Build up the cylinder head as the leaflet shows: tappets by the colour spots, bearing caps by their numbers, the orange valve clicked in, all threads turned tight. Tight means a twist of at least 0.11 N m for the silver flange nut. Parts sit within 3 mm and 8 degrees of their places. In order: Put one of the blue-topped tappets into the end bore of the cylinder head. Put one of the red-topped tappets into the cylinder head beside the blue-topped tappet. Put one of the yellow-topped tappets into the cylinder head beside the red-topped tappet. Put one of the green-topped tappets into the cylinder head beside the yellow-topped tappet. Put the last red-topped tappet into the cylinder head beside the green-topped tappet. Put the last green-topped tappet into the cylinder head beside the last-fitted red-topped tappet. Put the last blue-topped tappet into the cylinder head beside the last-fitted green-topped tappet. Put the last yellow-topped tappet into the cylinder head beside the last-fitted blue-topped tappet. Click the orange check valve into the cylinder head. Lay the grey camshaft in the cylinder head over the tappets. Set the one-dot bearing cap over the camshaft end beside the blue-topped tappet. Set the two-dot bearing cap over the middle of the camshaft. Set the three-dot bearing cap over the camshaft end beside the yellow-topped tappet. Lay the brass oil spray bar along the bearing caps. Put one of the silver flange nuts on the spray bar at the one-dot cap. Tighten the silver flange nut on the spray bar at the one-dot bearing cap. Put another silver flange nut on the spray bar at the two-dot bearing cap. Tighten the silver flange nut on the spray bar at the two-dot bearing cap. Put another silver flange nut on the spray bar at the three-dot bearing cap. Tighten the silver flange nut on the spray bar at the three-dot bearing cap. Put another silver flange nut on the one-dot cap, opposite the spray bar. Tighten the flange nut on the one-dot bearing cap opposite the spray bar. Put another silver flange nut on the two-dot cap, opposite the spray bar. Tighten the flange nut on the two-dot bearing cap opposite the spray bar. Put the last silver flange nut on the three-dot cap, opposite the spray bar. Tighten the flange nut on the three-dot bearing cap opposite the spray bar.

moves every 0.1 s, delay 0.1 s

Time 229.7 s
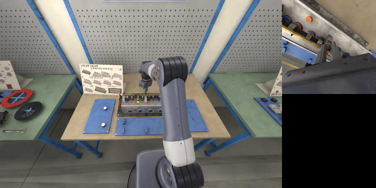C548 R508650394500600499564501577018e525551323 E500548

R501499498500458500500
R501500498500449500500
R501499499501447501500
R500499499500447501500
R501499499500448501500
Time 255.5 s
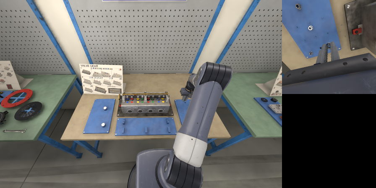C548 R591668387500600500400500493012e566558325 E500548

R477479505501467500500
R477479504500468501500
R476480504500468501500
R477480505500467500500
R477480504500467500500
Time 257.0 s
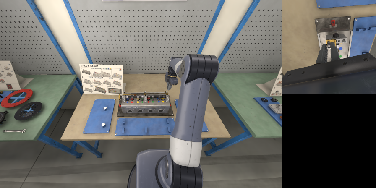C548 R554643395500600500527500404012e546547320 E500548

hold
R501499499501500500500
R501500499
R500500499500500500500
hold
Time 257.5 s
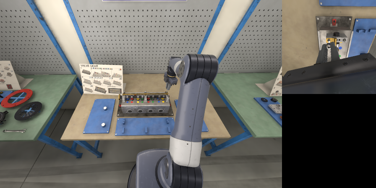C548 R553643395500600500532500405012e545547320 E500548

R501501499
R501503499
R500505499
R500505499
R500504498
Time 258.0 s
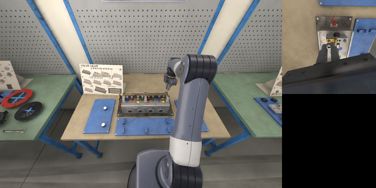C548 R553644396500600500532500405012e545548320 E500548

R500504498
R500504499
R500504499
R501504499
R501504499500499500500
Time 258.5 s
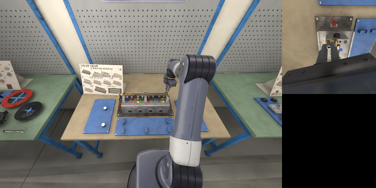C548 R553647395500600500532500405012e545548321 E500548

R500504499
R500504499
R500505499
R500506499
R500504499
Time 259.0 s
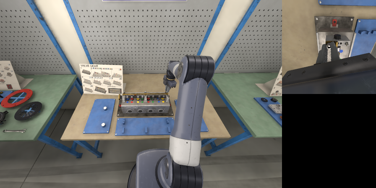C548 R553650395500600500533500405012e545549322 E500548

R500503499
R500504499
hold
R500500499
hold
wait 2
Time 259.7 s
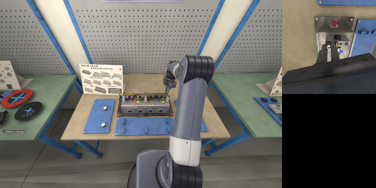C548 R553650395500600500533500405012e545549322 E500548

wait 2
R500500499500508500500
R500500499500518500500
R500500500500533500500
R500500500500546500500
R500500500500551500500
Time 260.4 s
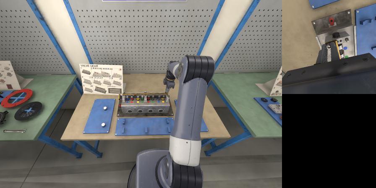C548 R553650395500600500495500400012e545549323 E500548

R500500500500552500500
R500500500500552499500
R500500500500551499500
R500500500500552500500
R500500500500552500500
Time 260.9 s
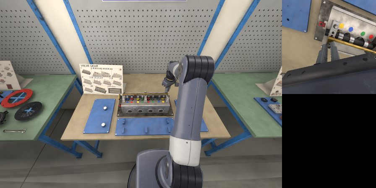C548 R553650395500600500415500448012e545549322 E500548

R500500500500552500500
R501500500500552500500
R501500500500552500500
R501500500500553499500
R501500500500552499500
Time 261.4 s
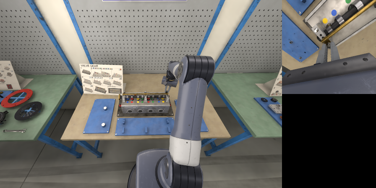C548 R553650395500600500410500544012e545549322 E500548

R501500500500552499500
R501500500500552500500
R501500500500552499500
R501500500500552499500
R501500500500552499500
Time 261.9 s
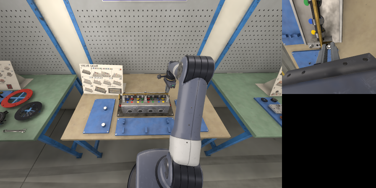C548 R553650395500600500487500599012e545550323 E500548

R501500500500553499500
R501500500500553499500
R501500499500551500500
R501500499500547500510
R501499499500529499506
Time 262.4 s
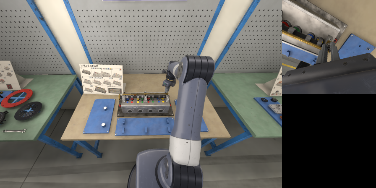C548 R553650395500600500576500565012e545550323 E500548

R501497499500507499500
R500497499500480500500
R500499499500458501500
R500500499500448501500
R501499499501447501500
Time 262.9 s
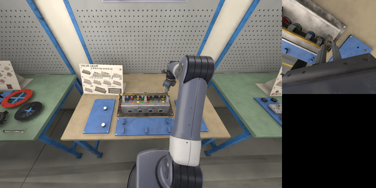C548 R553650395500600500557500582018e545550322 E500548

R500499499501447500500
R500499499500448500500
R500499499500447501500
R501499499500447501500
R501499499500447500500
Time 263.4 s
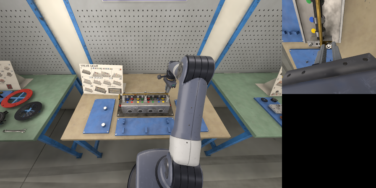C548 R553650395500600500460500592018e545549322 E500548

R500500499500448500500
R500500499500447501500
R500499499501447501500
R500499499501448501500
R500499499500448500500
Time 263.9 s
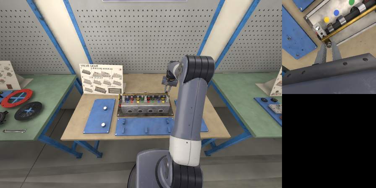C548 R553650395500600500401500515018e545549322 E500548

R501500499500448500500
R500499499500447500500
R500499499500448501500
R500499499501447501500
R501500499501447500500
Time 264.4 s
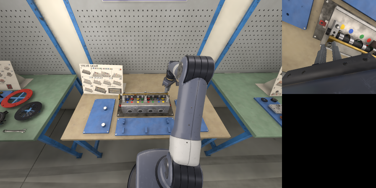C548 R553650396500600500434500425018e545550323 E500548

R501499499500448500500
R500499499500447500500
R500499499501448501500
R500499499500448501500
R501499499500447500500
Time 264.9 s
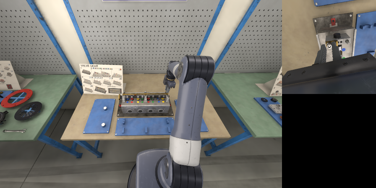C548 R553650396500600500528500404018e545549322 E500548

R500500499501448500500
R500499498501451501500
R500499499500470501500
R501499499500490500500
hold
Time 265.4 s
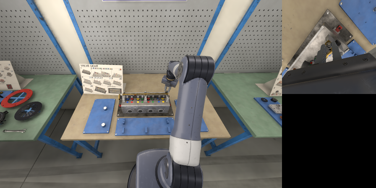C548 R553650396500600500587500451018e545549322 E500548

R500499499500500500489
R500500499
hold
hold
hold
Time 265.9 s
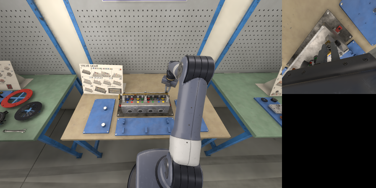C548 R553650396500600500587500451012e545550323 E500548

hold
R500500499500522500500
R500500499500545499500
R500500499500553499500
R500500499500553500500
R500500499500552500500
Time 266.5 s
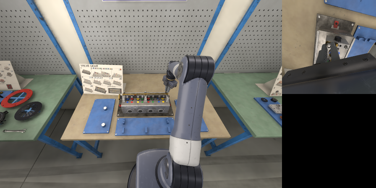C548 R553650395500600500541500409012e545549322 E500548

R500500499500553500500
R500500500500553500500
R500500500499554500500
R500500500500552499500
R500500500500552499500
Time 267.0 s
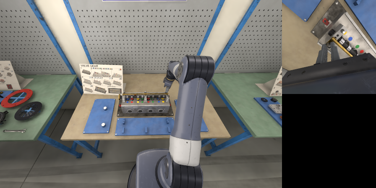C548 R553650395500600500445500417012e545549323 E500548

R500500500500553500500
R500500500500552500500
R500500501500552500500
R500500501500552499500
R501500501500553499500
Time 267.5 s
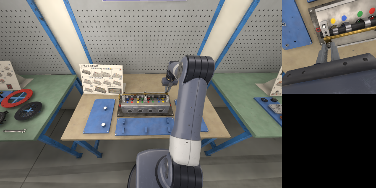C548 R553650395500600499400500502012e545550323 E500548

R501500501501553499500
R501500501501552499500
R501500500501553499500
R501500500500553499500
R501500500500553500500
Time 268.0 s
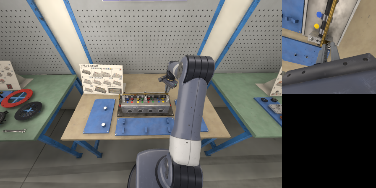C548 R553650395500600500448500585012e545549323 E500548

R501500500500553499500
R502500500500552499500
R502500500500553499500
R502500500500553499500
R501500499500553499500
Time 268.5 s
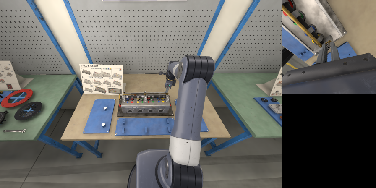C548 R553650395500600499544501590012e545550323 E500548

R501500499500549499510
R501499499500530499506
R501498499500507500500
R500498499501479500500
R501499499501458500500
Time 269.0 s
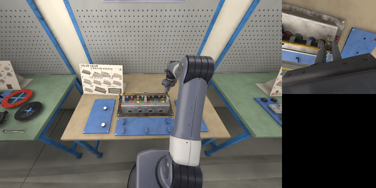C548 R553650395500600500583500556018e545550323 E500548

R500499499500448500500
R500499499500448501500
R500499499500447501500
R501499499500447500500
R500500499501448500500
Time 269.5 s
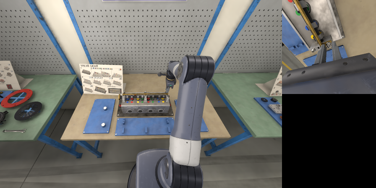C548 R553650395500600500500500600018e545549322 E500548

R500500499500448501500
R501499499500447501500
R501499499500447501500
R500499499501448500500
R500499499501447500500
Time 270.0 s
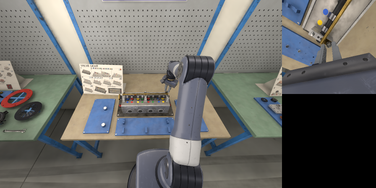C548 R553650395500600500415500553018e545550322 E500548

R500499499500448500500
R500500499500447501500
R500500499500447501500
R501499499500447500500
R501499499500447500500
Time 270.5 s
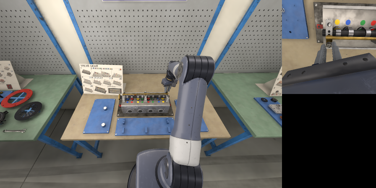C548 R553650396500600500410500457018e545549322 E500548

R500499499501448501500
R500499499501447501500
R500499498500447500500
R500500499500447500500
R500500499501448500500
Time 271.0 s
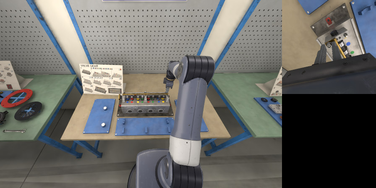C548 R553650395500600500489500401018e545549322 E500548

R501499499501448501500
R501498499500447501500
R501499499500448500500
R500500499501452500500
R500499499501469500500
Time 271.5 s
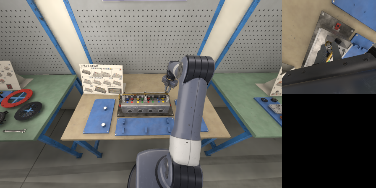C548 R553650395500600500577500436018e545550323 E500548

R500499499
hold
R500500499500500500489
hold
hold
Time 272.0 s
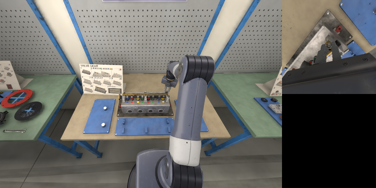C548 R553650395500600500587500451014e545549322 E500548

hold
R500500499
R500500499500500500495
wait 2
R500500499500523500500
R500500499500545500500
R500500499500552500500
R500500499500553500500
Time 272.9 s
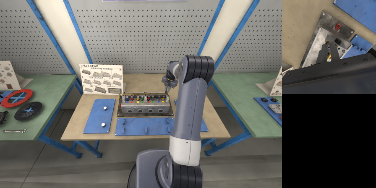C548 R553650396500600500566500425012e545549322 E500548

R500500499500553500500
R500500499500552500500
R500500500500552500500
R500500500499553500500
R500500500500553500500
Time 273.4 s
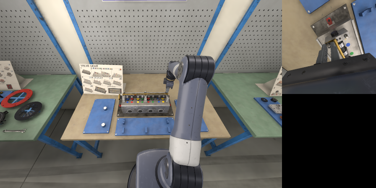C548 R553650395500600500472500404012e545549322 E500548

R500500500500552499500
R500500500500552499500
R500500500500553500500
R500500500501553500500
R500500501500553499500
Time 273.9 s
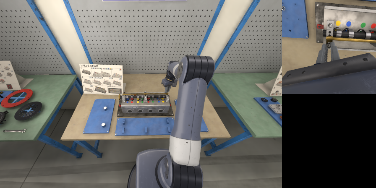C548 R553650395500600500404500472012e545550323 E500548

R501500501500552500500
R501500501501553500500
R501500501501553499500
R501500500500553499500
R501500500500552499500
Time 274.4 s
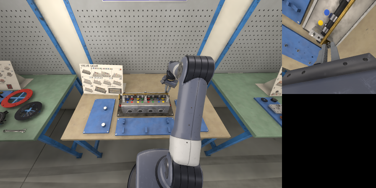C548 R553650395500600500425500566012e545550323 E500548

R501500500500553499500
R501500500500553499500
R502500500500553499500
R502500500500552499500
R502500500500553499500
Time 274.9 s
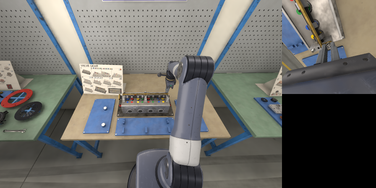C548 R553650395500600500516500599012e545550323 E500548

R501500499500553499500
R501500499500549499510
R501499499500531500506
R501498499500507500500
R501497499501479500500
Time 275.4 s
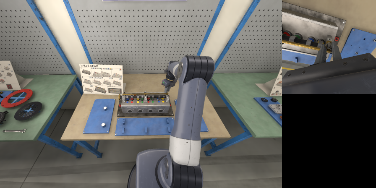C548 R553651395500600499585501552018e545550323 E500548

R500498499501457500500
R500499499500449500500
R500500499500447500500
R501500499500447501500
R501499499500448501500
